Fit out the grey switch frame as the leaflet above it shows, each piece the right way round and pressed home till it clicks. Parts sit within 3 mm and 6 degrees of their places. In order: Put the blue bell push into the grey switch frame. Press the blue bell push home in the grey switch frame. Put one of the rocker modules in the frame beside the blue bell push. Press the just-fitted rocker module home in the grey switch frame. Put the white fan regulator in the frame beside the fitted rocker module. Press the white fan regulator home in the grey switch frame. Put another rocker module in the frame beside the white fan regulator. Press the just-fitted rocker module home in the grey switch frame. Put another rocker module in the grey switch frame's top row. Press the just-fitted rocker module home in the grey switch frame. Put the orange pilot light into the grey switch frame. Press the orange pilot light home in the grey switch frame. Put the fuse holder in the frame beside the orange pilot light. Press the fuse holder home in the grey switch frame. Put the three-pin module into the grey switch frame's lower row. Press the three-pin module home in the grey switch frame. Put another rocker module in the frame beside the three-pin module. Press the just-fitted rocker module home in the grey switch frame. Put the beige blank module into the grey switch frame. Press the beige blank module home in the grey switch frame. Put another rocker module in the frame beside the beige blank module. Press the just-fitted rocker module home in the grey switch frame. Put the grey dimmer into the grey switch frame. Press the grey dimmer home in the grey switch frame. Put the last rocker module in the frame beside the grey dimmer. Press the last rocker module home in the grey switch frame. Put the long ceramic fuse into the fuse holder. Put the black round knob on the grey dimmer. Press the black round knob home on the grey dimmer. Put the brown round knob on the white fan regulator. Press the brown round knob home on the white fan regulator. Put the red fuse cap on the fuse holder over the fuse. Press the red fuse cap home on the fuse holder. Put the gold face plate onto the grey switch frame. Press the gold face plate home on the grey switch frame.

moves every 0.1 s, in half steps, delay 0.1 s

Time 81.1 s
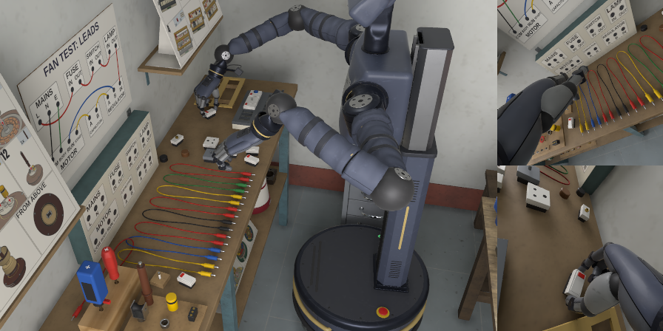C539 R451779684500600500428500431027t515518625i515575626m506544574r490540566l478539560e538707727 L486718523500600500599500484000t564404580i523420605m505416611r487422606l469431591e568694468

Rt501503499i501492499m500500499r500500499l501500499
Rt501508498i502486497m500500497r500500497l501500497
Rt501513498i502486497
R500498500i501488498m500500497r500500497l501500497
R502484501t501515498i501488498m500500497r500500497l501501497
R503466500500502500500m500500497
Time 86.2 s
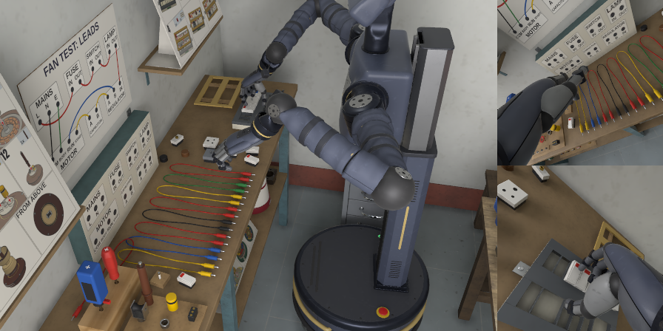C539 R495767677512599497404513526035t515512624i515581626m507544574r490540565l479540559e557699738 L486718523500600500599500484000t564404580i523420605m505416611r487422606l469431591e569693468

R500526500
R502532501i500501500
R504530501i500502500
R506530502i500504501
Ri501505501
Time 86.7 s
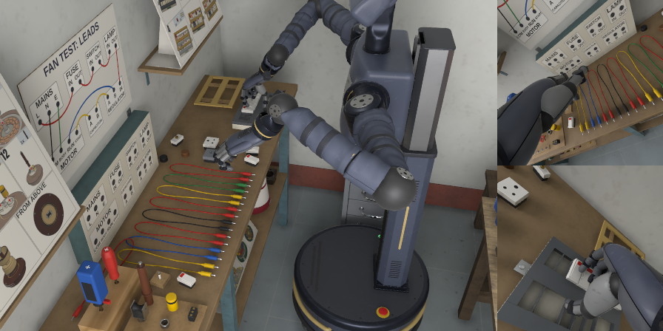C539 R495769677510600498404510526033t515512624i514578624m507544574r490540566l479540559e557701738 L486718522500600500599500484000t564404580i523420605m505416611r487422606l469431591e569693468

hold
R506520502i501507502
R506506502i501508502
R502494497
R494486484i501506501
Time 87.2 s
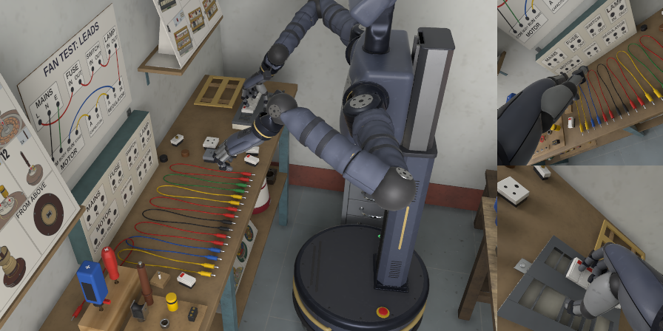C539 R495768677511599497404512526035t515512624i515580626m507544574r490540566l479540559e558700739 L486718523500600500599500484000t564404580i523420605m505416611r487422606l469431591e569693468

R485482462500500500500i500503500
R475486435500500503500i500497499e428490463
R466494417502500504500i499496499e407488448
R461498408503500507500 Le498506499
R461500403503500507500
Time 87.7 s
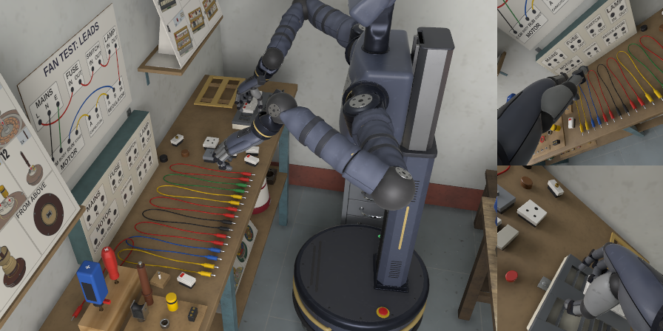C539 R490765664511599498404511526036t515512624i515582626m507544574r490540566l479540559e543698731 L486718523500600500599500484000t564404580i523420605m505416611r487422606l469431591e569693468

R463502401503500507500i500499500
R463502401501500508500e422504417
R463504401500500507500e432504414
R463512407500500507500e441512411
R466522414503500507500e449518414
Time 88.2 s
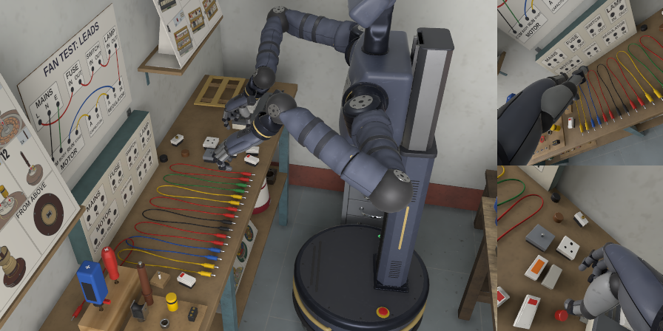C539 R478766634504600500404504526035t515512624i515581625m507544574r490540566l479540559e519700708 L486718523500600500599500484000t564404580i523420605m505416611r487422606l469431591e568695468

R473528431501500506500
R485532459499500504500
R493528483
hold
hold
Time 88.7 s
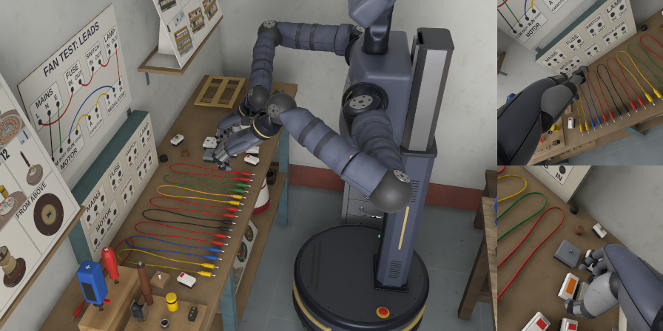C539 R472774621500600501404500526035t515512624i515581625m507544574r490540566l479540559e511706692 L486718523500600500599500484000t564404580i523420605m505416611r487422606l469431591e568695468

R502500501
hold
R503504500
R503514500
R503522500
R502522501
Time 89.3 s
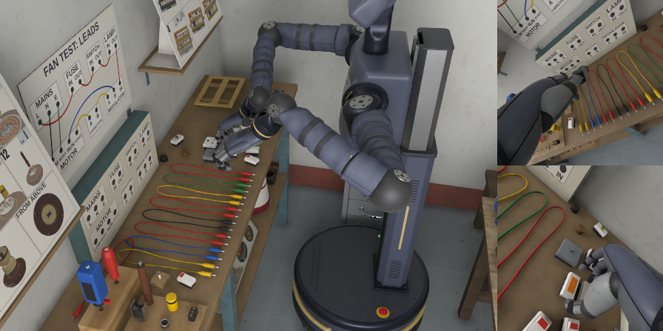C539 R473775621500600500404500526035t515512624i515581625m507544574r490540566l479540559e511707692 L486718523500600500599500484000t564404580i523420605m505416611r487422606l469431591e568695468

R500518500t500507500i500492500
R500514500t500501500i500498500
R499508502t500506499i500494499m500500499r500500499
Rt500504500i500494500m499500500r499500500
R497500500i500495500
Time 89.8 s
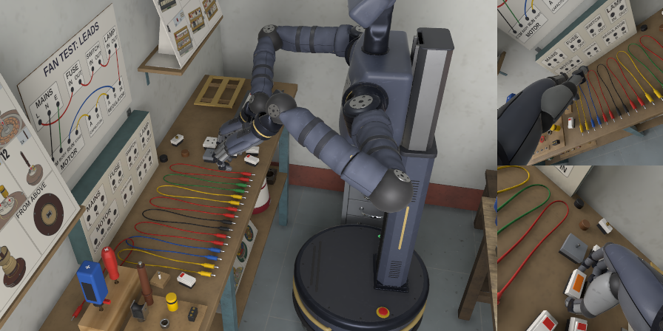C539 R473779621500600500404500526029t515516624i515576625m507544574r490540566l479540559e511710691 L486718523500600500599500484000t564404580i523420605m505416611r487422606l469431591e568695468

Rt500501500i500499500
Rt500506499i501495499m500500499r500500499l500500499
Rt501511498i502490498m501500497r500500497l500500497
R500494503t501512498i501488498
R500478503t501513498i501487498m500500497r500500497e501482506
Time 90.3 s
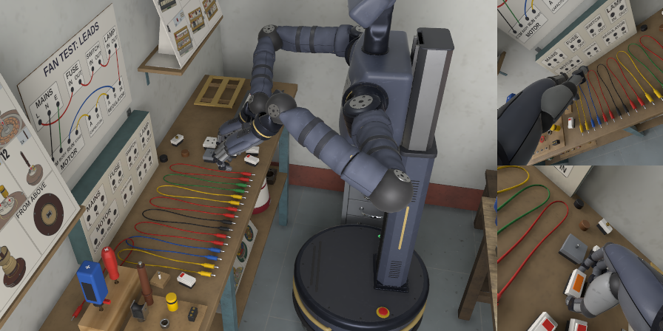C539 R473780621500600500404500526026t515518624i516574625m506543573r490540565l479540558e511710691 L486718523500600500599500484000t564404580i523420605m505416611r487422606l469431591e568695468

R503458510m500500497r500500497l501501498e502466511
R506446522502500501500m500500497l501501498 Le503498500
R512450541504498501500t501513498m500500497r500500497l501501498
R518468567507498500500m500500497r500501497l500500498
R524488586509500501500
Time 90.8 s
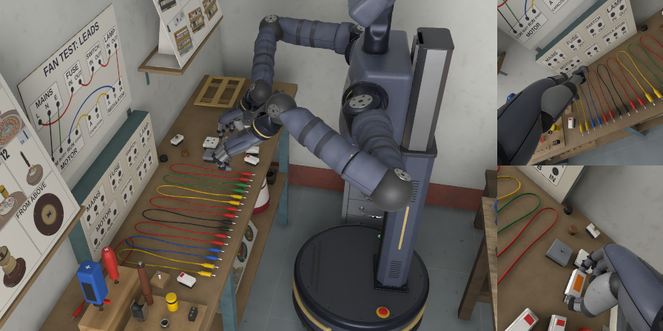C539 R473770624499600501403499526025t515518624i515573625m506543568r490540561l479541555e513701697 L486718523500600500599500484000t564404580i523420605m505416611r487422606l469431591e568694468

R525496595510500503500m500500497r500501497l500500498
R527500596512500501500e549488569
R527502596512500501500e554488569
R525502595510500503500m500501498r500501499l500501499e560486568
R524502589510500503500
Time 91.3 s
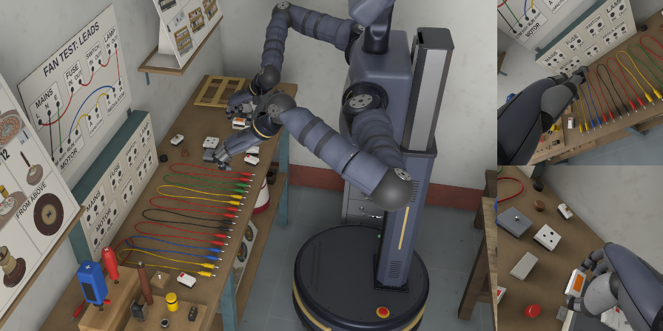C539 R481767652497599512403495525025t515518624i515573625m506544564r490541557l478541552e526698716 L486718523500600500599500484000t564404580i523420605m505416611r487422606l469431591e568694468

R521504574509500501500
R516508553507500500500
R509506531
R503504512
hold
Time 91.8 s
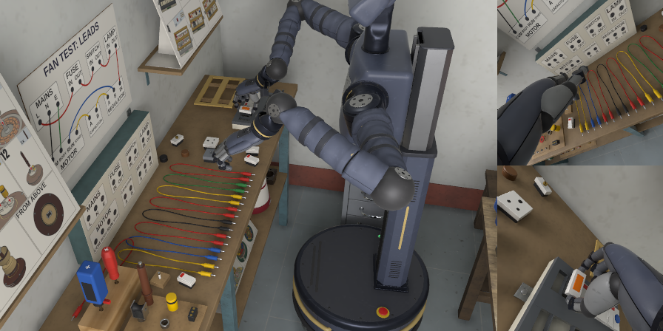C539 R486769670496598518403491524025t515518624i515573625m506545563r490542556l478542551e539698728 L486718523500600500599500484000t564404580i523420605m505416611r487422606l469431591e569693468

hold
hold
R500502503
R501506506500502503500
R502508504
R502506501
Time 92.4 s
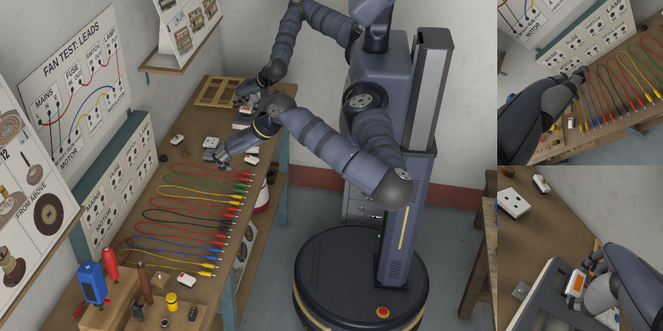C539 R486769671495598519404491525025t515518624i515573625m506545563r490542556l478542551e539698728 L486718523500600500599500484000t564404580i523420605m505416611r487422606l469431591e569693468

R501504498
R502502497
R502500497497500498500
R500502500492500497500
R499504504484500498500
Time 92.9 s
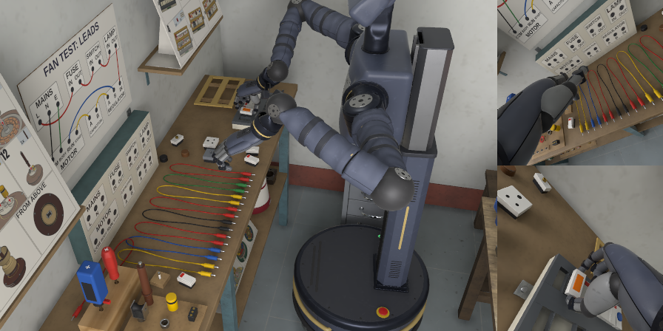C539 R487770671496598518404491525025t515519624i515573625m506545563r490542556l478542551e539699728 L486718523500600500599500484000t564404580i523420605m505416611r487422606l469431591e569693468

R499504509478500496500
R499508512477500494500
R497510510481500496500t502510499i501490498r500501499
R498508503t500503500i500497500r500501500
R500506500t499499500i500501500r500499500e498498496
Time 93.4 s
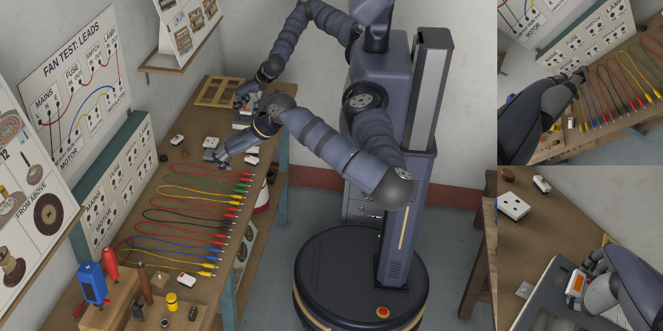C539 R486772672499600500404499526025t515519624i515574625m506545563r490542556l478542551e548701734 L486718523500600500599500484000t564404580i523420605m505416611r487422606l469431591e569693468

Rt499498500i500502500r500499500
Rt499497500i500503500
Rt500496500i500504500
Ri500505500m500499505r500499502l501498502
Rm500498507r500499506l501497503
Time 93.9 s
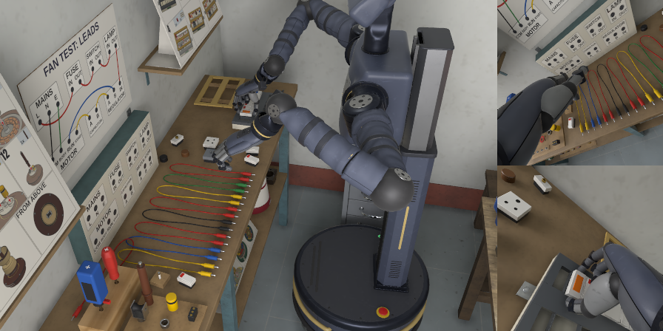C539 R486773672499600500404499526031t514515624i515577626m506545563r490542556l478542551e548700734 L486718523500600500599500484000t564404580i523420605m505416611r487422606l469431591e568694468

R500496500501500498500m500499509r500499505l500498505
R500488500m500500506
R503480500500500497500m500501504r500500502l500500502
R510472500499500492500m500501502r500500502l501500502
R521474498496500485500m500500502
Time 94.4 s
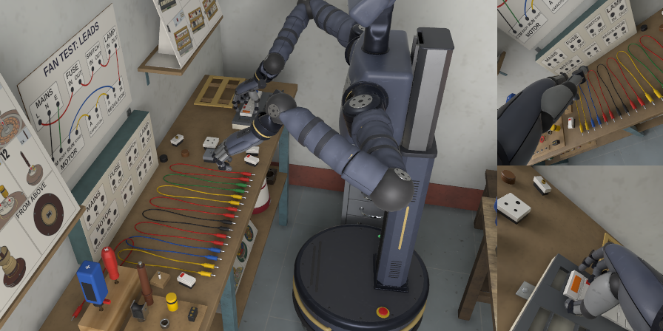C539 R486771672500600500404500526034t514513624i515581626m506543572r490540562l478539556e548699734 L486718523500600500599500484000t564404580i523420605m505416611r487422606l469431591e568694468

R538486495496500482500r500500502l500500502
R536500494497500483500r500500502l500500502
R518510498r500500502
R504520501
R499528502
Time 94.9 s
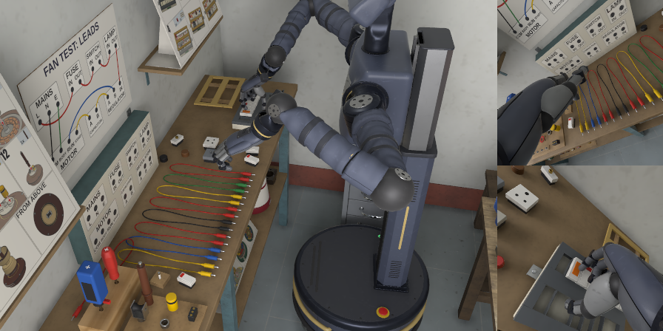C539 R494768671513599497404513526034t514513624i515581626m506543574r490540565l479539559e550697735 L486718523500600500599500484000t564404580i523420605m505416611r487422606l469431591e568694468

R502532501
hold
R506528502i501504501
Ri501505501
Ri501506501
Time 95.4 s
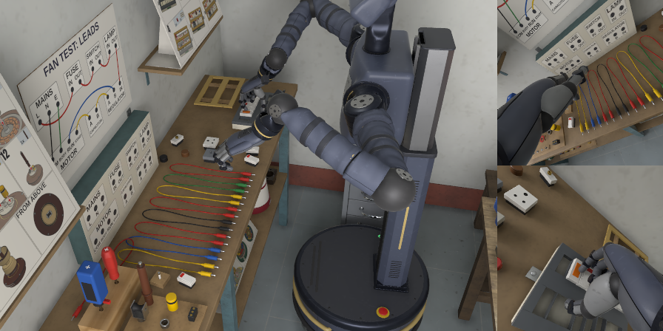C539 R493769671510600498404510526032t514513624i514577624m506543574r490540565l479539559e550698735 L486718522500600500599500484000t564404580i523420605m505416611r487422606l469431591e568694468

R506518502i502507502e495498496
R506504502i502507502e498490499
R497494498499496492500t501498500i502509501e495488496
R480490490498488496500i501508500
R457488481502476501500t500498500i500504500
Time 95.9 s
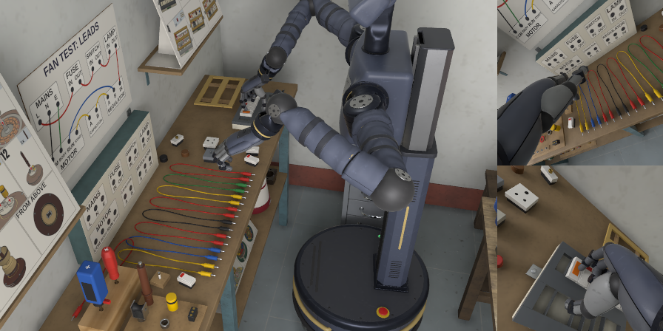C539 R493768671512599498404512525035t515513624i516583626m506543574r490540565l479539559e550696735 L486718523500600500599500484000t564404580i523420605m505416611r487422606l469431591e568694468

R433490469504464505500t500499500i499498500
R416496462503456507500i499496500
R406498459503452507500e450492467
R402498459504450508500e444490457
R403500457503448510500e447498457
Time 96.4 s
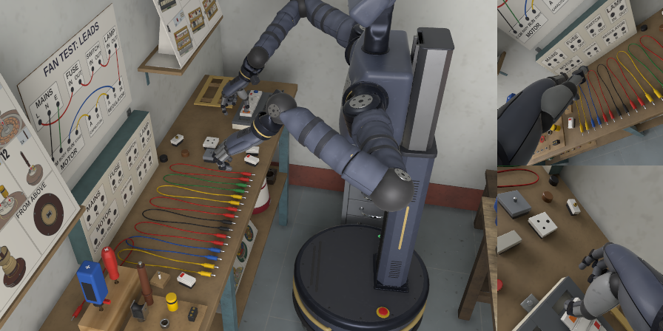C539 R477767664509600503401509496038t515511624i516584626m506543574r490540566l479539559e539695728 L486718523500600500599500484000t564404580i523420605m505416611r487422606l469431591e568694468

R403500457503448510500e448502453
R402500459503448510500
R408500461503450510500
R415502464503456510500
R428508470501462508500
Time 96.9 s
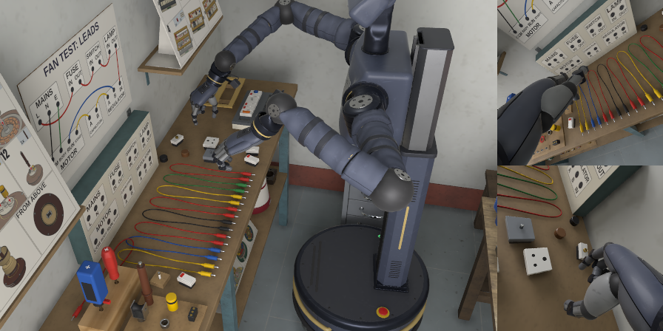C539 R447767652498600509416503445038t515511624i515583626m506543574r490540566l479539559e524696714 L486718523500600500599500484000t564404580i523420605m505416611r487422606l469431591e568694468

R443518476501468506500
R446518479503470507500
R439510476503468507500
R445512477501472506500
R464522484502480504500
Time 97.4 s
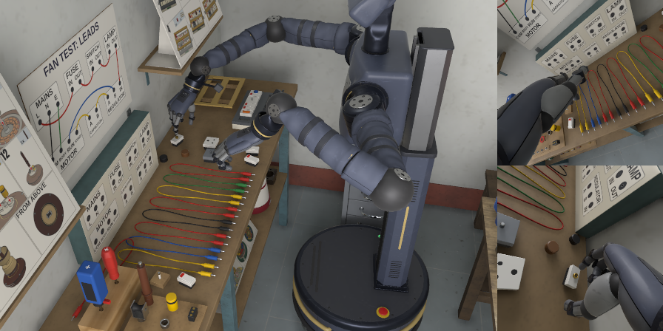C539 R429770644490599509439501421038t515511624i515583626m506543574r490540566l479539559e514707699 L486718523500600500599500484000t564404580i523420605m505416611r487422606l469431591e568694468

R483522493502488504500
R494510498
hold
hold
hold
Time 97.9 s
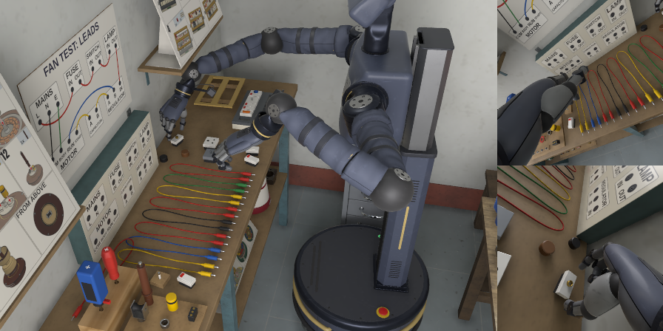C539 R423773642487599509447500415038t515511624i515583626m506543574r490540566l479539559e511712692 L486718523500600500599500484000t564404580i523420605m505416611r487422606l469431591e568694468

R501510498
R502520497
R502526497
R501524498t500503500i500497500e499506494
R500518500t500511500i500490500
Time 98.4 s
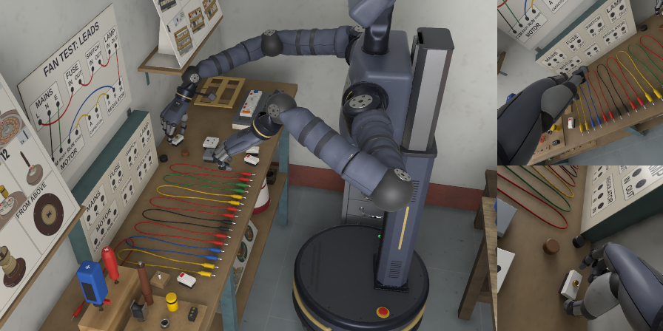C539 R424778641487599509447500415038t515511624i515583626m506543574r490540566l479539559e511714691 L486718523500600500599500484000t564404580i523420605m505416611r487422606l469431591e568694468

R500512500500500500500t500511500i500489500
Rt500506500i500493500
Rt500503499i500496499m500500499
Rt501508499i501491498m500500497r500500497l500501498
Rt501512498i501488497l501500497
Rm500500497l501501497
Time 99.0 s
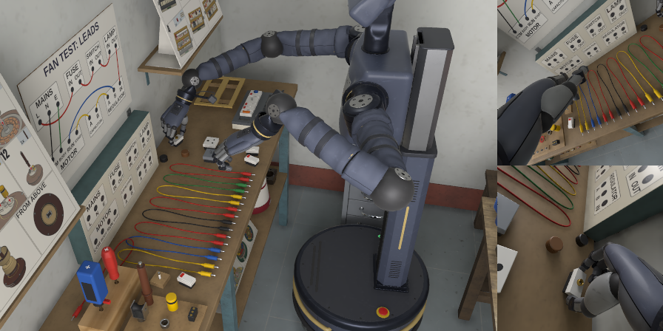C539 R424780641487599509447500415025t515518624i515574625m506543573r490540564l479539558e511715690 L486718523500600500599500484000t564404580i523420605m505416611r487422606l469431591e568694468

R502498501t501514498i501488498m500500497r500500497l501501498
R503486502500502500500m500500497l500500498
R508470503500506500500m500500497r500500497l500500498
R527456510503518502500i501487498m500500497r500500497l500500498
R549450518505530504500
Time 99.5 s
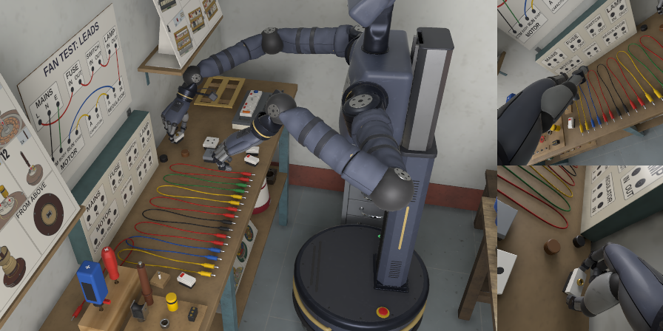C539 R425776642487599510443501418024t515519624i515574625m506543568r491540560l479540554e512713693 L486718523500600500599500484000t564404580i523420605m505416611r487422606l469431591e568694468

R564464524502536504500m500500497r499501497l500501498
R570480526502540504500
R576488525505544504500
R582492527505550504500m500501498r500501499l500501499
R587496530504554505500
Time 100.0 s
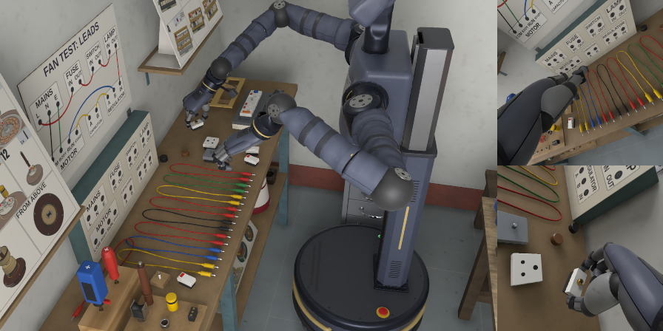C539 R444768649487597519417500444024t515519624i515574625m506543565r490541557l478541552e520695709 L486718523500600500599500484000t564404580i523420605m505416611r487422606l469431591e568694468

R590498533505556506500
R591500534507556507500m500501499r500502499l500500499
R590502533508556506500
R587502533506556505500
R581502531506552505500e497506498
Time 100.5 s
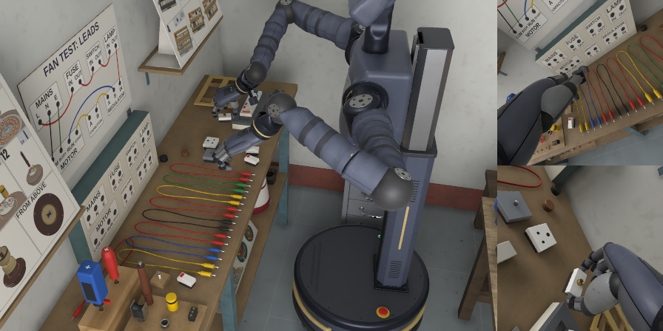C539 R469768658493596529400495493025t515519624i515574625m506545563r490543556l478542551e527695717 L486718523500600500599500484000t564404580i523420605m505416611r487422606l469431591e568694468

R572504527508544503500
R552508520504534501500
R532510513503522500500
R514506505
hold
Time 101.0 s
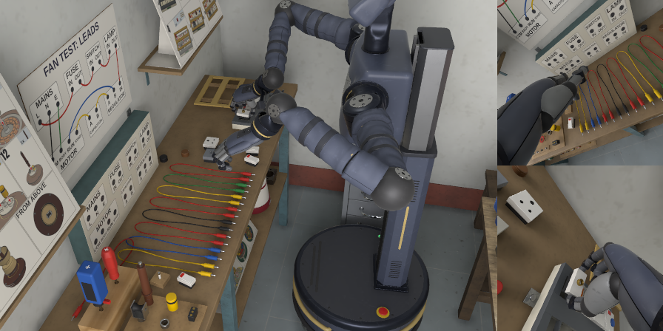C539 R484769664499595533403490524025t515519624i515574625m506545562r490543556l478542551e527698717 L486718523500600500599500484000t564404580i523420605m505416611r487422606l469431591e569693468

hold
hold
R501504506502500497500
R503508510
R503508507
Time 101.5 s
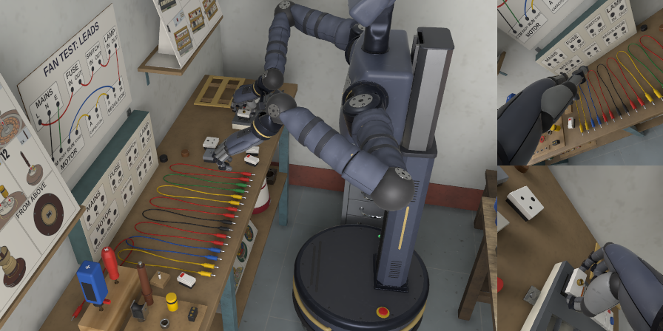C539 R484770665501594534403492524025t515519624i515574625m506545562r490543556l478542551e526699717 L486718523500600500599500484000t564404580i523420605m505416611r487422606l469431591e569693468

R502508501
hold
R502502497
R502500497498500499500
R503500500494500498500
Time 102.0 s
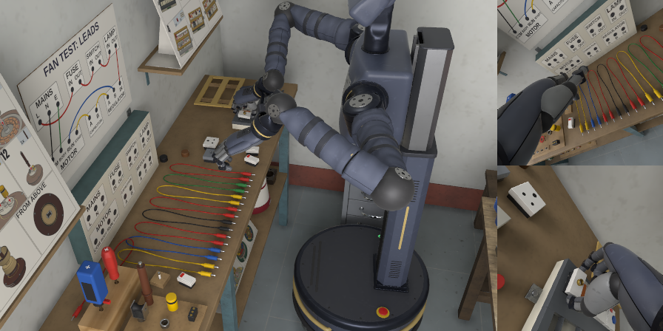C539 R485771665501594534403492524025t515519624i515574625m506545562r490543556l478542551e526700717 L486718523500600500599500484000t564404580i523420605m505416611r487422606l469431591e569693468

R501502506484502496500
R499504509476502495500t499513497
R497506510476500495500
R499506509481500496500t500509498i502489498
R499506504t501503500i501496500
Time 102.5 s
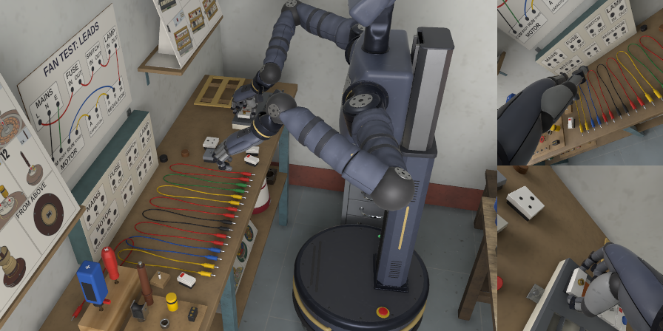C539 R485772666505598518403500526025t513520624i515575626m506545562r490543556l478542551e533700724 L486718523500600500599500484000t564404580i523420605m505416611r487422606l469431591e569693468

R500506500500500500500t501499500i500501500
Rt501498500i499502500
Rt501497500i499503500
Rt501496500i500504500
Rt501495500i501505500m500499505r500498504l501499504
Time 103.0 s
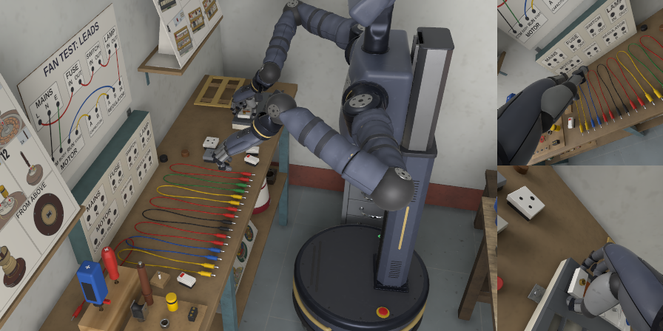C539 R485773666505599516403501526029t514517624i514577626m506545562r490543556l478542551e534701725 L486718523500600500599500484000t564404580i523420605m505416611r487422606l469431591e569693468

Ri501503500m500498507l500499503
R500490500499500502500t501500500i500499500m500498507r500498507l501498506e503490502
R500474503493500503500t500501500m500500506l500499503e515484511
R502466504485500504500t500509501i500493500m500500505r500499506l501499505e533488526
R503474507477500508500t500502500i500498500e545496533
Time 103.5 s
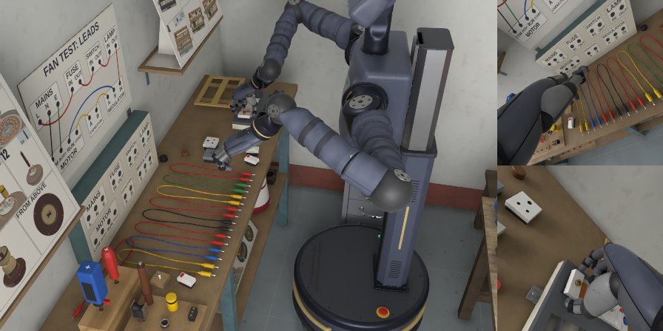C539 R485769666504599512403501526032t515514624i515579626m506543571r490541563l478540557e536699726 L486718523500600500599500484000t564404580i523420605m505416611r487422606l469431591e568694468

R500488507480502508500t500506499i501494499m500500501r500500501l501500502
R499496504489500505500t500504500i500494500m500500501r500500501l500500501
hold
R500500497498500499500i500496500
Rt500509500i500494500
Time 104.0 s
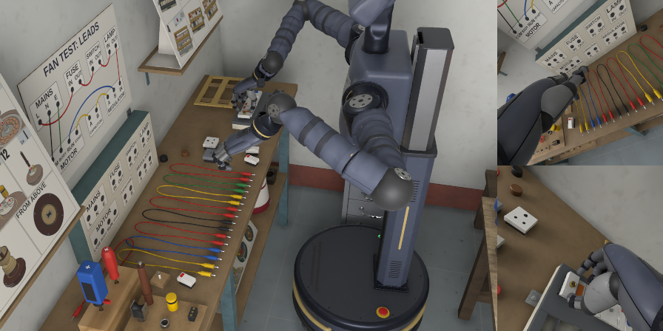C539 R485767667499600500403499526020t515522625i515571626m506543574r490540566l479539560e544699732 L486718523500600500599500484000t564404580i523420605m505416611r487422606l469431591e568694468

R502500501t500505500i500494500
R500502503t500505500i500495500
Rt500502499i500497499
R500500500t500507498i501493498m500500499r500500498l500500499
Rt500501500i500499500m500501500r499500500l501500500
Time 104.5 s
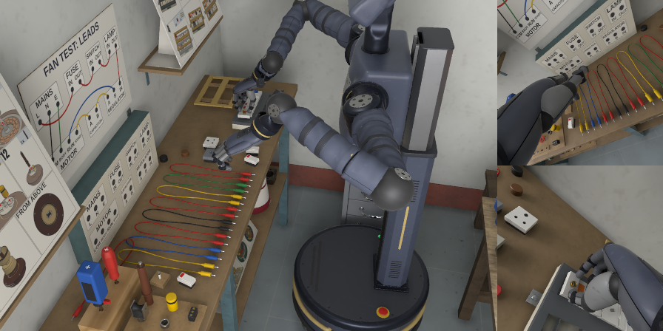C539 R485767667500600500403500526010t515529624i515564625m506543574r490540566l479539560e544699732 L486718523500600500599500484000t564404580i523420605m505416611r487422606l469431591e568694468

Rt500504499i500495499m500500499r500500499l500500499
Rt501507498i501493498m500500497r500500497l500500497
Rt500500501i500501501m500500501r500500501l500500501
Rt500500501i500501500m500500501r500500501l500500501
R500504500t499495502i499505502r500500502
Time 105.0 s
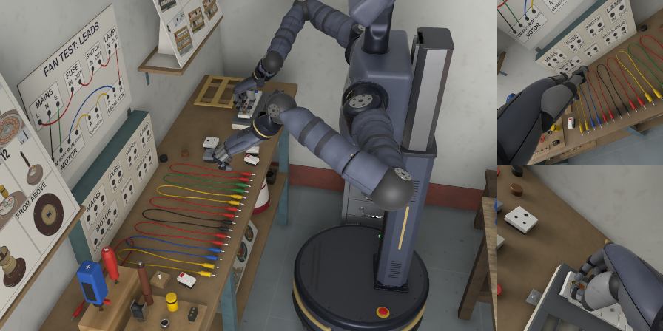C539 R485767667500600500403500526002t516534623i516559625m507543573r490540565l478539559e544699732 L486718523500600500599500484000t564404580i523420605m505416611r487422606l469431591e568694468

R500510500
R500522500
R500534500t500499500
R502540504
R502536504i499503500
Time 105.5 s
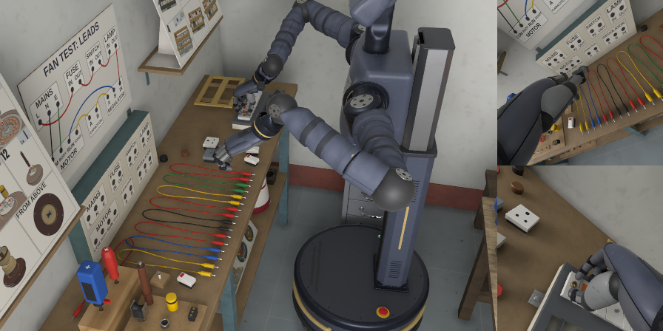C539 R484770666499600500403499526007t516530625i516561625m507543574r490540566l478539559e543701731 L486718522500600500599500484000t564404580i523420605m505416611r487422606l469431591e568693468

hold
hold
Ri500502501
R502522504t500497501i500505501
R502506504t499496501i499506501
R496492499t499489500i499513500
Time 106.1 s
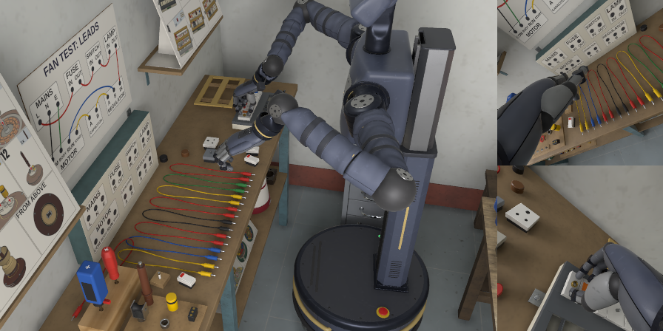C539 R485770667499600500403499526007t515531624i516562625m507543574r490540566l478539559e543702731 L486718522500600500599500484000t564404580i523420605m505416611r487422606l469431591e569694468

R487486491t499477500i499523500
R476486475i500519499e468486477
R462490458t500489500i500509500
R447494444t500498500i501500500
R438498436i500498500
